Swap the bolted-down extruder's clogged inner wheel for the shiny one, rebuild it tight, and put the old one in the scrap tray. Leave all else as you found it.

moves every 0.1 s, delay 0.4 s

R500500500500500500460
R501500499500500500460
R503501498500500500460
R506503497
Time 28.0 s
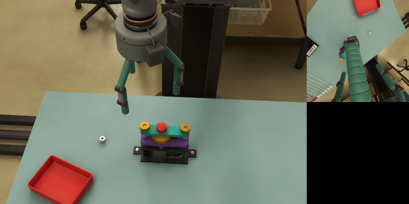C549 R490663395500600499400500508128e505570448

R508504495
R511506493500500500460
R513508491500500500460
R513509490500500500460
R512511492500500500460
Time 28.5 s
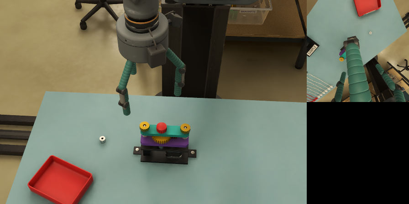C549 R491663394500600499400500509124e506570447

R509511494500500500460
R505510496500500500460
R503508498500500500460
R502507499500500500467
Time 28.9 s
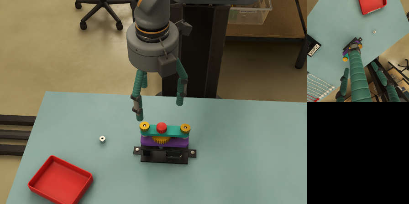C549 R497667390500600500400500508090e509572443

R501505500
R500503500
hold
hold
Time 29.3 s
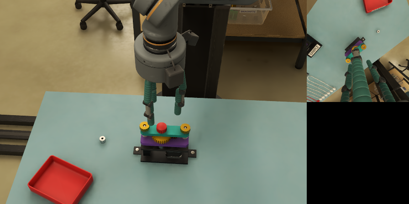C549 R499671388500600500400500509054e509574441

hold
hold
hold
hold
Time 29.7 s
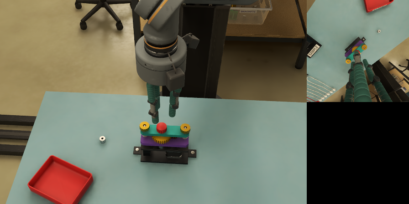C549 R499672388500600500400500509034e509574440

hold
R500507501
R501514501
R501521501
R501525500
R500524501
R500518500
R500512500
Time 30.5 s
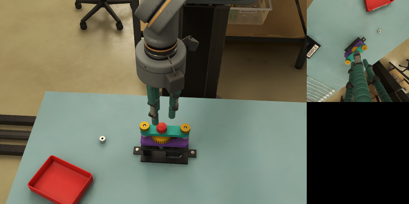C549 R499676388500600500400500509034e509576439

R500507500
R500503500
R500501500500501500480
hold
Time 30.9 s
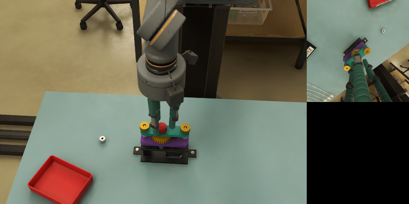C549 R499685389500600501400500509034e509578436

R500500500500500500500
hold
hold
hold
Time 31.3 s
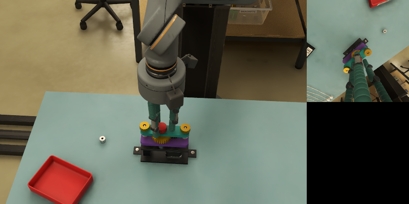C549 R499687389500600500400500509034e508579435

hold
hold
hold
R500498501
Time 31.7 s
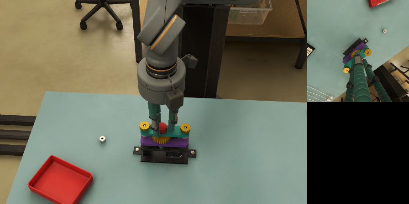C549 R499687388500600500400500509026e508579435

R500496501
R500494501
R500492501
R500490501
